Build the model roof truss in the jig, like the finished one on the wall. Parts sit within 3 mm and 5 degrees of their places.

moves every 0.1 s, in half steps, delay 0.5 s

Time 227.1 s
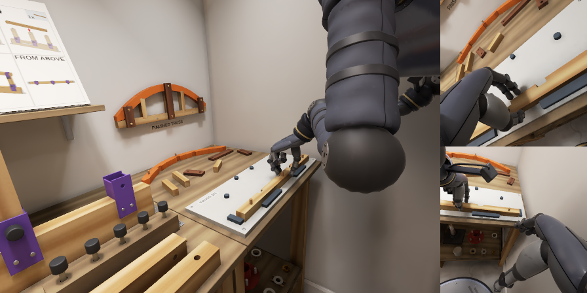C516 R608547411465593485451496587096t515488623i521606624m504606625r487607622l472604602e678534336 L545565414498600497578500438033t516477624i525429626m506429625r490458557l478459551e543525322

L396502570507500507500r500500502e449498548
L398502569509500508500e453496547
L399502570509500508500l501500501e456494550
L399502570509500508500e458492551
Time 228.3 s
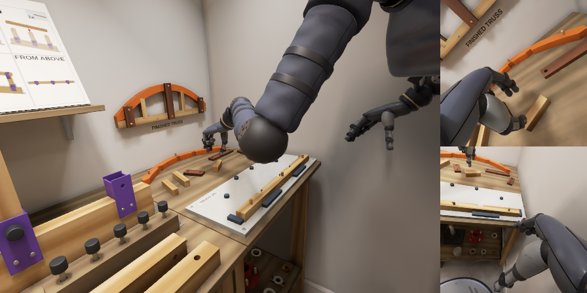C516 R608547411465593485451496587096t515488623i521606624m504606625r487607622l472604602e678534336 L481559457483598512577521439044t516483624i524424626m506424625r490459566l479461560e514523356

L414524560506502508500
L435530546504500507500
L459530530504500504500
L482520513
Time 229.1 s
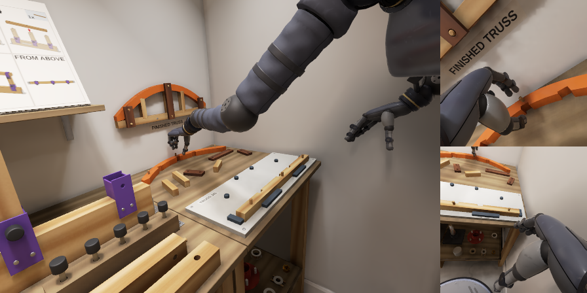C516 R608547411465593485451496587096t515488623i521606624m504606625r487607622l472604602e678534336 L443566483474594521574533442044t516483624i524424626m506424625r490459566l478461560e508514387

L503514500
L504526498
L504526498
L504518498
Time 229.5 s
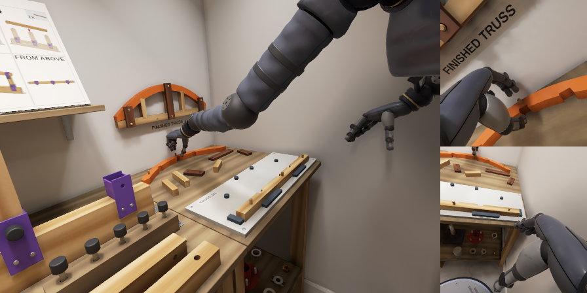C516 R608547411465593485451496587096t515488623i521606624m504606625r487607622l472604602e678534336 L442567484474594521574534442044t516483624i524424626m506424625r490459566l478461560e509514388

L511508491
L521502481
L527500476
L528500479499500499500t499500500
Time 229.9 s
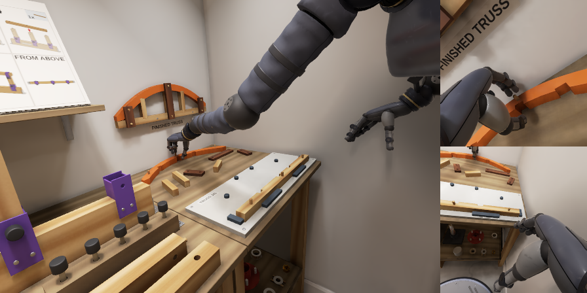C516 R608547411465593485451496587096t515488623i521606624m504606625r487607622l472604602e678534336 L443571484474594521574534442044t516483624i524424626m506424625r490459566l478461560e510515390

L515498495491502492500
L500494514485504484500
L494492524481506477500
L491490527478508474500
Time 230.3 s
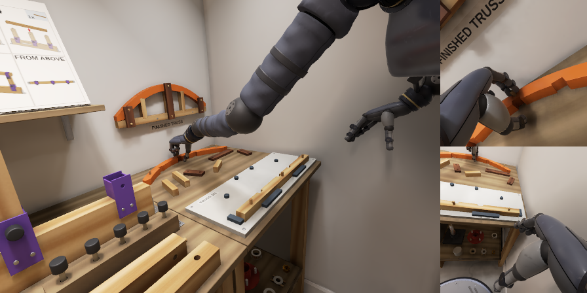C516 R608547411465593485451496587096t515488623i521606624m504606625r487607622l472604602e678534336 L447572480474594521574534442045t516483624i524424626m506423626r490459566l478461560e511518384

L491488524479506475500
L495490520482506481500
L498494511490504488500
hold
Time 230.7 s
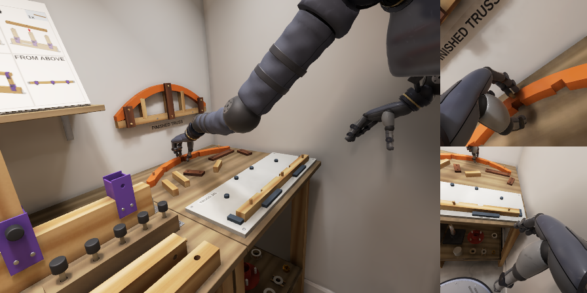C516 R608547411465593485451496587096t515488623i521606624m504606625r487607622l472604602e678534336 L449571482487599510575516436044t515483624i524424626m506424625r490459566l478461560e508513389

hold
hold
L501510501t500496501i500505500m500505500
L503522503500498500500i500506500
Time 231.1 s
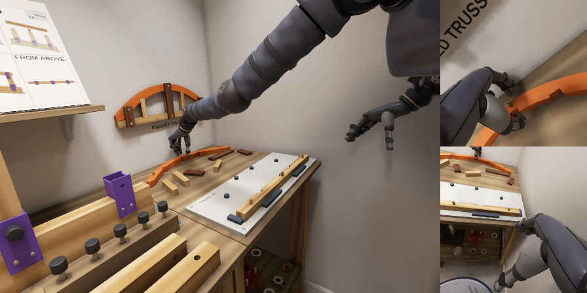C516 R608547411465593485451496587096t515488623i521606624m504606625r487607622l472604602e678534336 L448570486500600500574500433044t515483624i524424626m506424625r490459566l478461560e506504402

L503522503t500495500i500506500m500505500
L500516500t500494500i500506500m500505500
Lt500494500i500506500m500505500
Lt500495500i500506500m500505500
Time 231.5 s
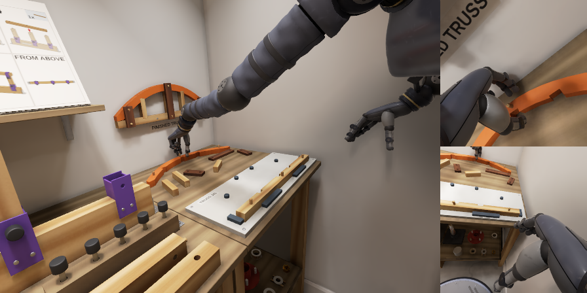C516 R608547411465593485451496587096t515488623i521606624m504606625r487607622l472604602e678534336 L448571485500600500574500433043t515482624i524425626m506425625r490459566l478461560e506504402

L500500500t500495500i500501500m500506500
Lt500499500m500506500
Lt501491497i499507498m500504498
Lt502475492i498515496m499510495r500500498l501499498
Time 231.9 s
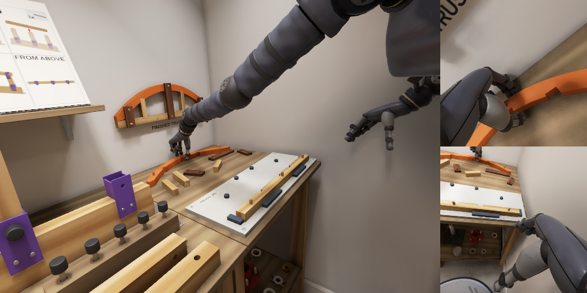C516 R608547411465593485451496587096t515488623i521606624m504606625r487607622l472604602e678534336 L448574486500600500575500433029t515476625i524432626m506432626r490459566l478461560e508503405

Lt505461483i497521493m499517491r500500497
Lt505458481i497521492m499519491l501500497
L500494500t505458480i497522491r500500497l501500497
L500470500r500500497
L503444497l500500498
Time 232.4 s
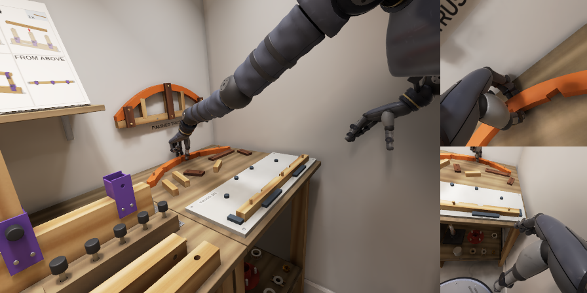C516 R608547411465593485451496587096t515488623i521606624m504606625r487607622l472604602e678534336 L448574486500600500575500433024t515474625i524435626m506435626r490459566l478461560e508503405

L521434484m499519491r500500497l500500498
L543438469e472522422
L563458453r500499497l500499498
L581484439499502499500
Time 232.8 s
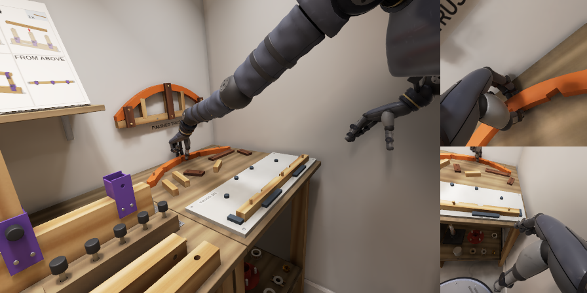C516 R608547411465593485451496587096t515488623i521606624m504606625r487607622l472604602e678534336 L448572486500600500575500434021t515472624i525436626m506435625r490460561l479461556e507504403

L590498433496502499500
L591500435t507459480r500499498l500499498
L590500433
L591500432
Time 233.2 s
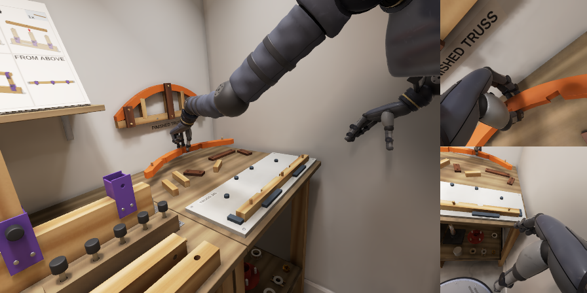C516 R608547411465593485451496587096t515488623i521606624m504606625r487607622l472604602e678534336 L454560481500600500575501434021t514472624i525437625m506435625r490460559l479461554e502509387

L591500432497500497500t507459480r499499499l500499500
L590500433
L590502433496500499500
L590502433
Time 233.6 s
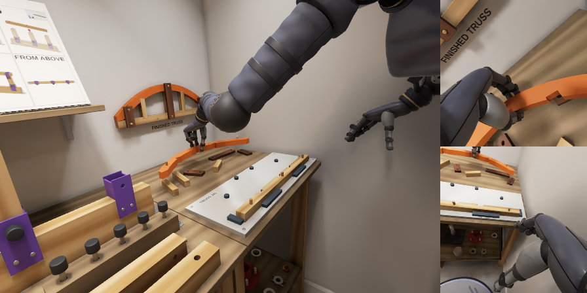C516 R608547411465593485451496587096t515488623i521606624m504606625r487607622l472604602e678534336 L476560465499600499574500433021t514472624i525437625m505435625r490458556l478459551e503515368

L591502435e527510448
L590502436497500497500
L572512447
L550526464
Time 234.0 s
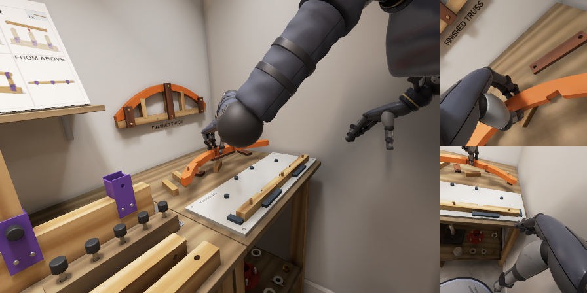C516 R608547411465593485451496587096t515488623i521606624m504606625r487607622l472604602e678534336 L496560450500600498574499433021t514472624i525437625m505435625r490457556l478458551e508519353

L526524481
hold
hold
hold
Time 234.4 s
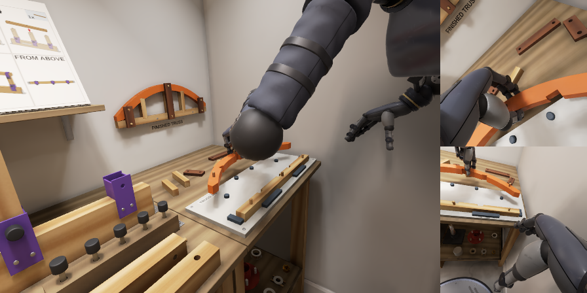C516 R608547411465593485451496587096t515488623i521606624m504606625r487607622l472604602e678534336 L515561436501600497574497433021t514472624i525437625m505435625r489457556l478458551e514521342

L500498500501496499500
L501498499501492499500
L504512498501494499500
L506526497
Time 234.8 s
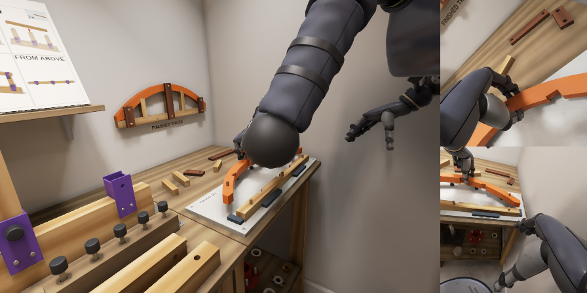C516 R608547411465593485451496587096t515488623i521606624m504606625r487607622l472604602e678534336 L518564433501600497574497433021t514472624i525437625m505435625r489457556l478458551e517522340

L510522493t508459480i495522491r500499500
L512510490
L508508494503500500500
L501512496
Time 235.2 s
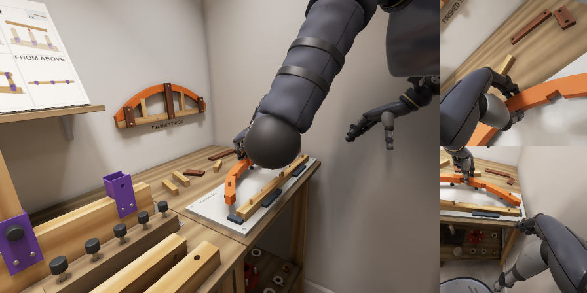C516 R608547411465593485451496587096t515488623i521606624m504606625r487607622l472604602e678534336 L518564434502600498577497436021t514472624i525437625m505435625r489457556l478458551e518523340

L497510494
L496506493
L497506494499500501500
L500506497499500504500
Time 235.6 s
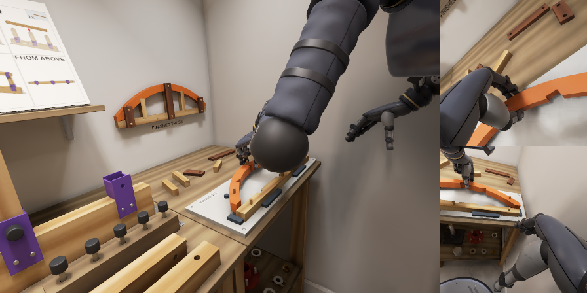C516 R608547411465593485451496587096t515488623i521606624m504606625r487607622l472604602e678534336 L520568432502600498577498436021t514472624i523436625m505435625r490457556l478458551e520523337

L500506500
L499504501
L499502501
hold
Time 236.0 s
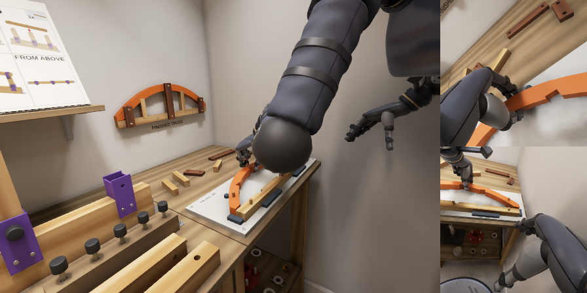C516 R608547411465593485451496587096t515488623i521606624m504606625r487607622l472604602e678534336 L520571432502600499576498435021t514472624i522436626m505435625r490457556l478458551e521523336

hold
Lt504478493i499512496m500510496
L499500501t501500500i500501500m500501500
L499498501t500501500i500498500m500499500
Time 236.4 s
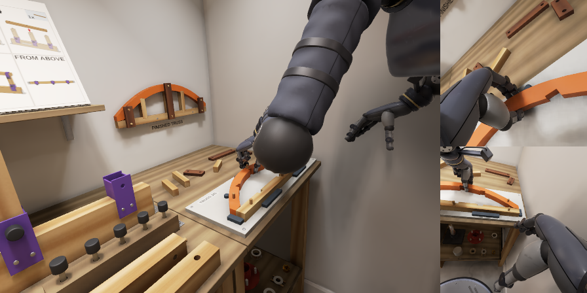C516 R608547411465593485451496587096t515488623i521606624m504606625r487607622l472604602e678534336 L519571432500600499576499435021t514472624i522436625m505435625r490457556l478458551e521523337

L500492500t500502500i500497500m500497500e492498503
L500470500t500502500i500496500m500496500e487494505
L493446499500496500500t501507500i500493500m500492500r500501502l500501501e488494508
L463442498500478500500i500493500r500500504l501502505e495500514
L429452497500458500500t501504500i501495500m501496500r500501504l500501503e501508523
L405474496500444500500r501503504l501502505e507514531
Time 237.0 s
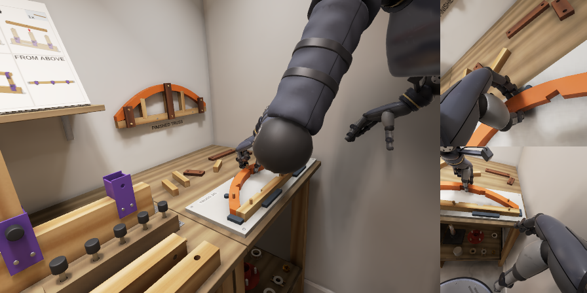C516 R608547411465593485451496587096t515488623i521606624m504606625r487607622l472604602e678534336 L519571432500600499576499435027t514475625i523434626m505434625r490457556l478458551e520523337

L394496494499436501500t500499500r500502504l501501504e510518539
L389504492500434503500r500501504e507516548
L388506494500434503500r500499503e500512555
L388506494500436500500r500500502l500500501e495508564
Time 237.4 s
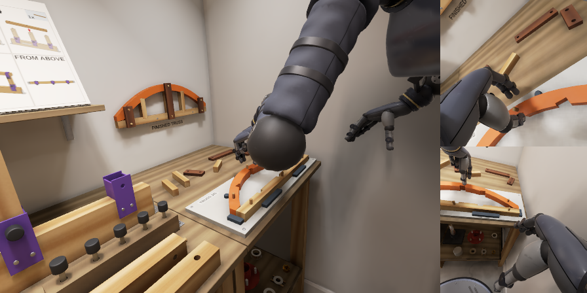C516 R608547411465593485451496587096t515488623i521606624m504606625r487607622l472604602e678534336 L514560431500600499583499445039t514481625i523427626m505426625r490457559l478460554e519523340

L388506494500436500500r500500502l500500501e490502570
L389514495500436503500e486496574
L395522495500438503500e483490577
L416528496500450503500e485488566
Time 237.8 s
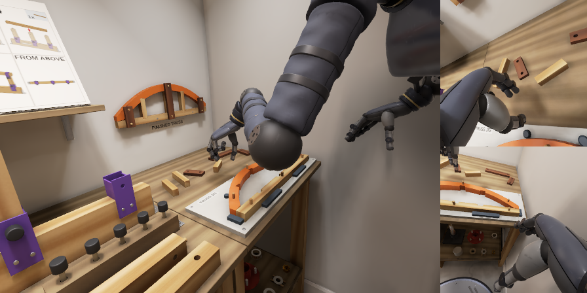C516 R608547411465593485451496587096t515488623i521606624m504606625r487607622l472604602e678534336 L487559430501600500600499497040t515481625i524426626m506426625r490459564l479461558e520526350

L443530496500466503500
L472518498499484501500
L492504500499496501500
hold
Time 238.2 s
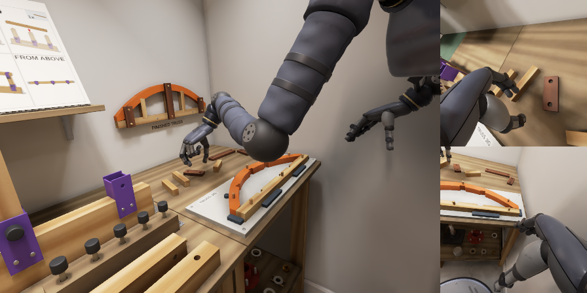C516 R608547411465593485451496587096t515488623i521606624m504606625r487607622l472604602e678534336 L463562429501600500590499544039t515480625i524426626m506426625r490459566l478461559e517526366

hold
L501520499t500495500i500505500m500504500
L503538497t500494500i500506500m500505500
L504538498i500506500m500505500
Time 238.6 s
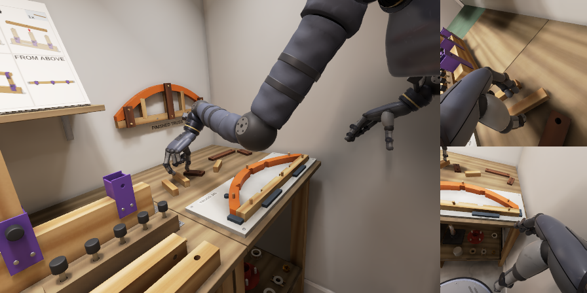C516 R608547411465593485451496587096t515488623i521606624m504606625r487607622l472604602e678534336 L455567428501600500582500558039t515480625i524426626m506426625r490459566l478461559e516524373

L503526500t500495500i500506500m500505500
L500514500t500495500i500506500m500505500
Lt500495500i500506500m500505500
Lt500495500i500506500m500505500
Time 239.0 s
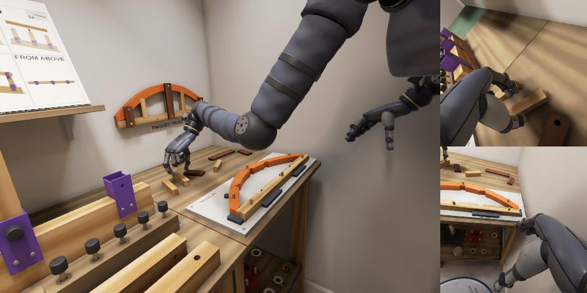C516 R608547411465593485451496587096t515488623i521606624m504606625r487607622l472604602e678534336 L455570428500600500582500558035t515478625i524428626m506428625r490459566l478461559e517525373

Lt500495500i500507500m500505500
Lt500500499i500501500m500505500
Lt500496499i499504499m500501499
L501496499t501491497i499505498m500502498r500500499l500500499
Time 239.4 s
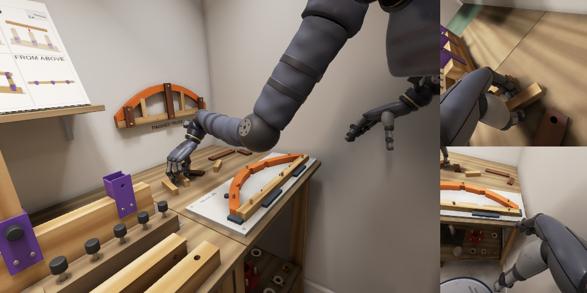C516 R608547411465593485451496587096t515488623i521606624m504606625r487607622l472604602e678534336 L455575428500600500582500557020t515471625i524437626m506435625r490459566l478461559e518525373

L501472499t501486497i499507498m500503498r500500497l501500497
L503446500500504500500t502486496m500505498
L518430498499522501500r500500497
L539430496497542503500r500500497l501500498e488498442
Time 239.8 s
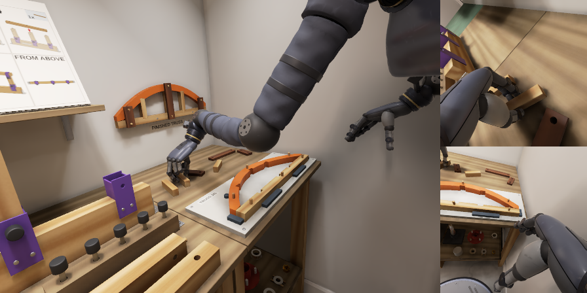C516 R608547411465593485451496587096t515488623i521606624m504606625r487607622l472604602e678534336 L455574428500600500582500557018t515472625i524439626m506439626r490459566l478461559e518525373

L552454494496554504500i499508497l501500498e490498425
L558480494494562503500r500500497l500500498
L559496495494564503500r500500497l500500498
L559500495493564502500
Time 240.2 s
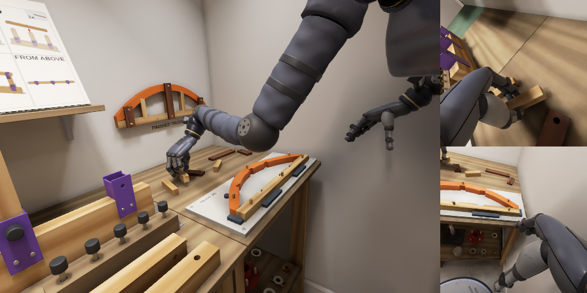C516 R608547411465593485451496587096t515488623i521606624m504606625r487607622l472604602e678534336 L457564428500600500586501551016t515469624i524439626m506438625r490460563l479461557e517525369

L561500494493564502500r500499497l500499498
L561500494494566500500e485468428
L561500494493566499500e477460434
L558500494492564500500r499499499l500499499e475458444
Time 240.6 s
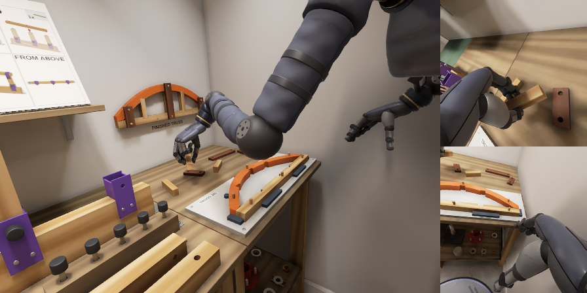C516 R608547411465593485451496587096t515488623i521606624m504606625r487607622l472604602e678534336 L468558427496600497599504514015t515469624i525440626m507438625r490460560l479461554e515524352

L558500494492564500500e474456451
L559500495490564499500e469450460
L561500494490564499500r500498499l500499499e464446472
L561500494490564499500e461444480
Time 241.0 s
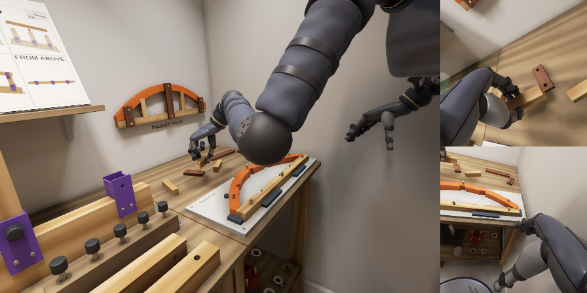C516 R608547411465593485451496587096t515488623i521606624m504606625r487607622l472604602e678534336 L481558425492600494593505464015t515469624i525440626m507438625r490459557l479460552e512518337

L559500495489562498500e456442492
L559500495489562498500
L558500494486564498500
L559500495486564498500
